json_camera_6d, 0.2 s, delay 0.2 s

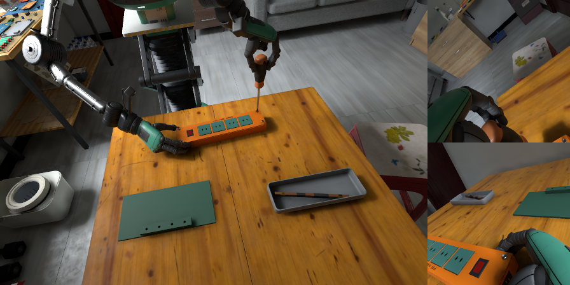R -105 -18 725, 81 4 58, 40 69 -61, 68, tips 15 7 125, 24 91 125, 6 90 125, -10 43 56, -22 42 51. L 130 -211 604, 12 57 82, -96 27 -5, 24, tips 16 -28 124, 23 -65 125, 6 -67 126, -10 -43 56, -21 -38 54. Base. Camera 1237, -10 -64 -77
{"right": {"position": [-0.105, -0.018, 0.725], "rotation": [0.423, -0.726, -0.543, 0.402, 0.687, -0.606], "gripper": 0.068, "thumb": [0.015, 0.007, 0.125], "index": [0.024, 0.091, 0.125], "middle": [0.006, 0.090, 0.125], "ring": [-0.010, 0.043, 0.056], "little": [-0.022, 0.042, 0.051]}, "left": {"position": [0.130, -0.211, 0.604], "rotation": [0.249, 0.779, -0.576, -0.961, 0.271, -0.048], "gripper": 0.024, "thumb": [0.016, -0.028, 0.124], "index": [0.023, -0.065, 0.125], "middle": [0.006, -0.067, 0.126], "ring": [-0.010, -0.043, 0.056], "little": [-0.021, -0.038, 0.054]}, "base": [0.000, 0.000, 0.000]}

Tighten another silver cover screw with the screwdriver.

{"right": {"position": [-0.105, -0.018, 0.725], "rotation": [0.422, -0.726, -0.542, 0.404, 0.686, -0.605], "gripper": 0.054, "thumb": [0.017, 0.036, 0.121], "index": [0.023, 0.076, 0.125], "middle": [0.006, 0.075, 0.123], "ring": [-0.010, 0.043, 0.056], "little": [-0.021, 0.042, 0.051]}, "left": {"position": [0.130, -0.208, 0.608], "rotation": [0.249, 0.778, -0.576, -0.961, 0.272, -0.047], "gripper": 0.009, "thumb": [0.017, -0.054, 0.115], "index": [0.022, -0.054, 0.121], "middle": [0.006, -0.052, 0.120], "ring": [-0.011, -0.043, 0.055], "little": [-0.020, -0.038, 0.054]}, "base": [0.000, 0.000, 0.000]}
